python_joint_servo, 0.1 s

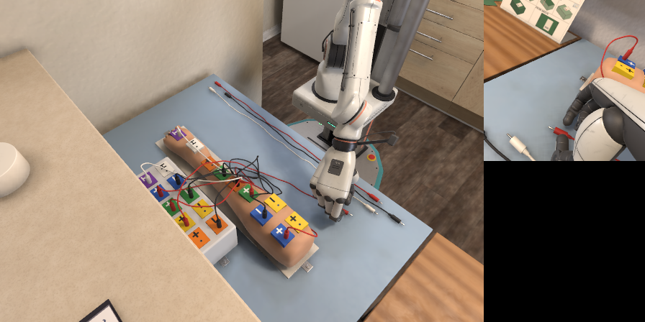R joints -38 9 123 -16 13 37, 494 377 13, -11 23 -97, 97 25 -5, 8, tips 24 45 154, 25 88 157, 9 62 105, -14 57 94, -30 55 85. Torso joints 361. Base. Camera 1013 553 860, -39 -48 -79, -74 67 -3
arm.servo_j([-0.664, 0.164, 2.144, -0.280, 0.224, 0.649])
arm.gripper.move(0.008)
arm.move_thumb(0.024, 0.045, 0.154)
arm.move_index(0.025, 0.088, 0.157)
arm.move_middle(0.009, 0.062, 0.105)
arm.move_ring(-0.014, 0.057, 0.094)
arm.move_little(-0.030, 0.055, 0.085)
torso.move(0.361)
base.move(0.000, 0.000, 0.000)

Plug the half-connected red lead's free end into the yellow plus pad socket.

arm.servo_j([-0.661, 0.193, 2.153, -0.331, 0.173, 0.728])
arm.move_thumb(0.024, 0.046, 0.154)
arm.move_index(0.025, 0.087, 0.156)
